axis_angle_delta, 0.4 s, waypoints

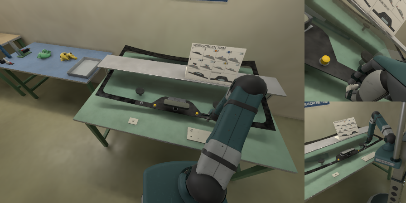R 510 -298 914, 0 1 -100, 81 -58 -1, 10, tips 15 34 124, 24 59 125, 6 59 125. Base. Camera 17 169 1749, 64 -3 -77, -5 -100 0

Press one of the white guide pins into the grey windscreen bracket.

position: 4.1 -6.0 1.1; rotation: -0.09 -0.07 -0.99 2.5; gripper: 0.0; thumb: 0.1 1.3 -0.4; index: -0.1 -0.6 -0.2; middle: 0.0 -0.7 -0.3
base: 0.0 0.0 0.0
